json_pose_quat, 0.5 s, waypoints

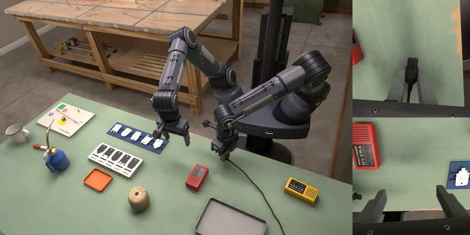R 503 -264 939, -12 1 -99, -6 -100 0, 80. L 452 -85 840, 0 0 -100, -91 41 0, 19. Camera 1081 78 1667, -64 -37 -67, -39 91 -13
{"right": {"position": [0.503, -0.264, 0.939], "rotation": [0.002, -0.998, 0.031, 0.062], "gripper": 0.080}, "left": {"position": [0.452, -0.085, 0.840], "rotation": [0.001, 0.544, -0.839, -0.001], "gripper": 0.019}}

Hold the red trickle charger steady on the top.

{"right": {"position": [0.620, -0.179, 0.877], "rotation": [0.010, -0.987, 0.074, 0.144]}, "left": {"position": [0.521, -0.066, 0.836], "rotation": [-0.002, 0.736, -0.677, 0.003], "gripper": 0.000}}
